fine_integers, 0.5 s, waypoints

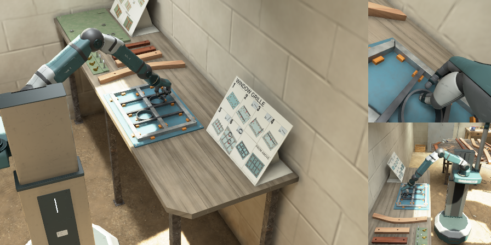R 308 -628 23, 15 2 -99, 15 -99 0, 6, tips 15 32 124, 16 62 125, 6 44 73. Base. Camera -1696 18 1431, 75 -29 -60, -36 -93 0
30803,-62791,2265,-31148,-2348,-2303,625,1498,3183,12412,1569,6193,12548,647,4423,7299,0,0,0

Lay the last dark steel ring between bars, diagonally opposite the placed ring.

29919,-60614,8578,-31134,-2347,-2322,3973,1498,883,12412,1469,8393,12548,646,4403,7440,12,0,-1
